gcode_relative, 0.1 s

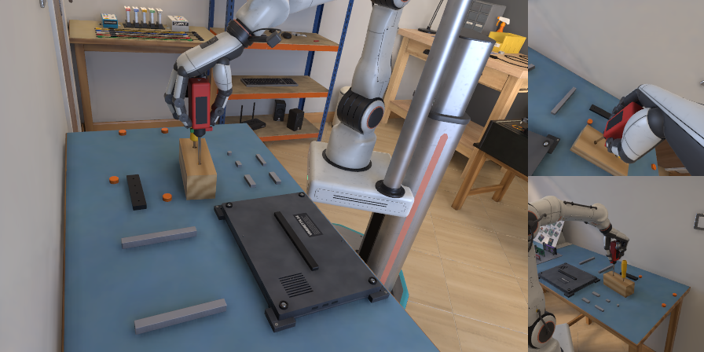R 485 372 992, 1 3 -100, 92 40 2, 35, tips 17 37 175, 33 93 177, 9 95 178, -15 61 79, -31 59 72. Base. Camera 294 1148 1345, 3 -85 -52, -99 -11 13

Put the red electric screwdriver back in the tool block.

G91 G1 X0.8 Y0.8 Z-7.8 A0.0 B0.0 C0.0 S20.3
